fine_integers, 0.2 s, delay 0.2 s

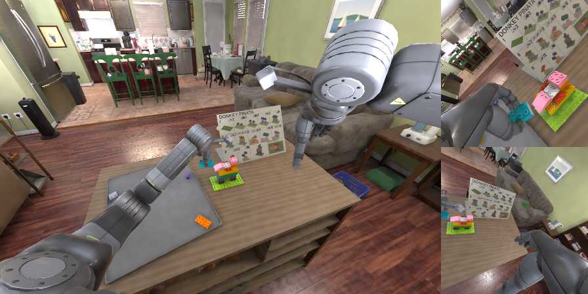R 438 7 427, 0 0 -100, 100 0 0, 96, tips 15 -12 123, 21 106 124, 4 106 125, -13 107 122, -28 104 102. L 560 343 165, 0 0 -100, -86 -51 0, 27, tips 15 -24 124, 24 -66 125, 6 -66 125, -10 -41 57, -21 -41 51. Base. Camera 73 39 661, 73 35 -59, 43 -90 0
43757,673,42696,-22228,-22195,55,9600,1495,-1204,12306,2111,10564,12424,395,10632,12533,-1255,10667,12163,-2815,10435,10223,55980,34305,16490,27232,-15557,-5,2659,1497,-2395,12424,2360,-6555,12546,597,-6553,12511,-1007,-4135,5691,-2146,-4097,5140,0,0,0

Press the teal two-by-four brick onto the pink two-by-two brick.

43711,692,42713,-22225,-22203,46,9600,1492,-1200,12307,2112,10562,12425,393,10631,12533,-1256,10666,12164,-2816,10434,10224,62953,26790,18706,28666,-12760,21,1210,1617,-4119,12011,2254,-5698,12325,562,-5714,12216,-989,-4277,5548,-2097,-4082,5137,-6,0,1
